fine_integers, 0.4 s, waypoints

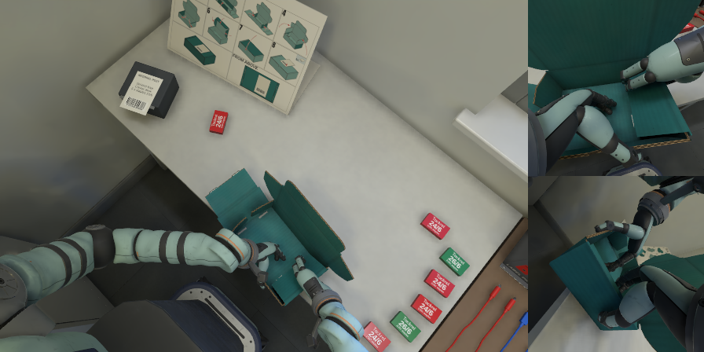R 439 -98 40, 32 9 -94, 14 98 14, 45, tips 13 12 104, 18 69 105, 3 70 105. L 384 -28 37, -27 -55 -79, -90 -14 41, 79, tips 15 7 102, 18 -87 105, 1 -81 106. Base. Camera 320 -52 1058, 22 19 -96, 68 -73 1
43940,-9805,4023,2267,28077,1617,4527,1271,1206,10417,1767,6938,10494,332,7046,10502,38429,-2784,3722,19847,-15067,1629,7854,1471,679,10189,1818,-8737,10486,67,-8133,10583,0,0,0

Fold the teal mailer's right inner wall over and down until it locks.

44056,-10516,2623,2010,27571,-188,3215,1279,1924,10423,1761,6235,10494,334,6488,10505,38429,-2784,3122,19722,-14958,1485,7975,1371,753,10286,1820,-8873,10435,398,-10878,9987,-25,-6,-3
